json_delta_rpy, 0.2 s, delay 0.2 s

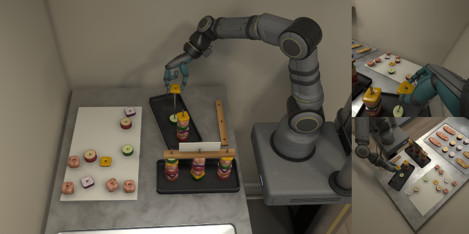R 448 -137 177, 3 50 -87, 100 -5 0, 18, tips 13 18 104, 12 60 105, 6 38 53. Base. Camera 486 774 1055, -3 -66 -75, -100 3 1

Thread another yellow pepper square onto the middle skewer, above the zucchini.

{"arm": {"position": {"x": 0.4, "y": -0.2, "z": -4.0}, "grip": 0.04}}
